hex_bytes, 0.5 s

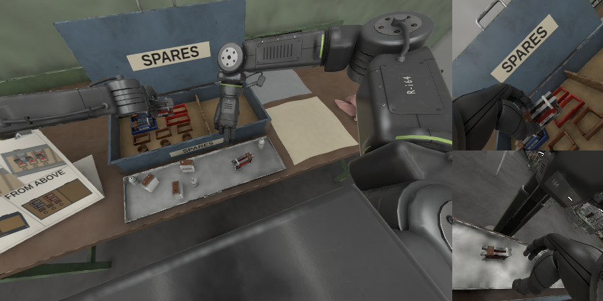R 14 418 321, -1 100 1, -17 1 -99, 44, tips 13 11 105, 20 67 106, 6 68 105, -9 34 56, -18 33 50. L -232 401 411, -6 98 19, 26 20 -95, 21, tips 14 -22 104, 21 -55 105, 6 -55 105, -9 -36 47, -18 -35 43. Base. Head -20 58. Camera 544, 0 85 53, 100 0 0

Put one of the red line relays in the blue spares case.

93B8FB8F48377E039E7228008008008008008008008008008008008008008008008F66259278447F579CECA800800800800800800800800800800800800800800800800800800800800
